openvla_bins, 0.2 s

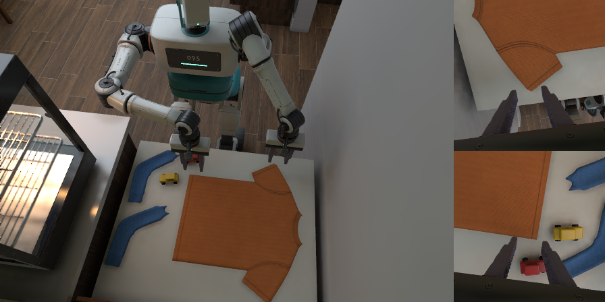R -126 60 1137, -3 57 82, -99 -11 4, 51. L 197 32 1157, -2 49 87, -99 -11 4, 50. Base. Camera 1829, 1 -50 -87

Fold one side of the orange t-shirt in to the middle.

130 140 141 135 129 126 87 126 139 142 127 128 128 86 128 128 128
